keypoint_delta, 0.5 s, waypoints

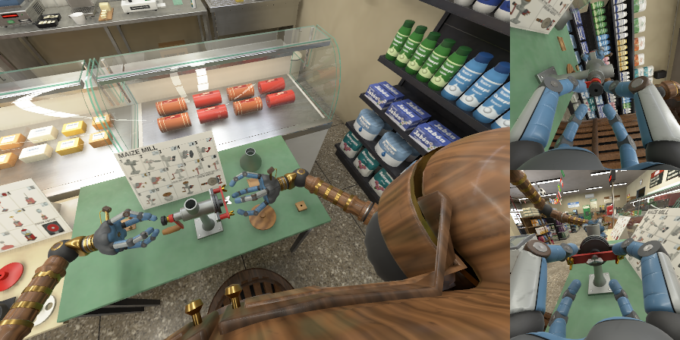R -70 711 353, -94 1 -33, -20 79 58, 93, tips 0 -56 179, 57 0 179, 0 56 179, -57 0 179. L -388 713 242, 94 0 34, -18 -84 51, 52, tips 0 36 179, 36 0 179, 0 -36 179, -36 0 178. Base. Camera 900, 0 82 57, 100 0 0

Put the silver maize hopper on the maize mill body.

R501463565487588509530542496t500513499i487500499m500487499r513500499 L500500500501504498500496503t500500499i500499500m500500500r500500500 B500500500
